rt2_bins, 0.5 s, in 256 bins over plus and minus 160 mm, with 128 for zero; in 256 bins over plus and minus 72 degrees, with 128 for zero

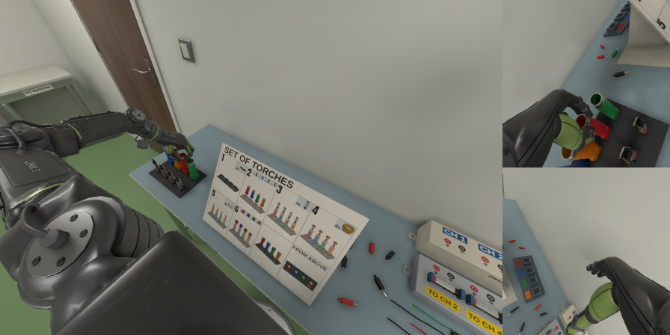R 489 -129 532, -1 -1 -100, 86 50 -1, 96, tips 15 -12 123, 21 106 124, 4 106 125, -13 107 122, -28 104 102. L 337 608 93, -1 1 -100, -87 50 1, 19, tips 16 -32 123, 24 -64 124, 6 -69 125, -10 -40 64, -21 -39 58. Base. Head 38 47. Camera 85 52 621, 54 42 -73, 62 -79 0

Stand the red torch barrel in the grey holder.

0 128 128 128 128 128 128 0 128 128 128 128 128 128 128 128 128 128 128 128 128 128 128 128 128 144 128 128 128 245 127 131 131 128 127 129 128 129 128 128 128 124 128 127 124 128 128 128 128 128
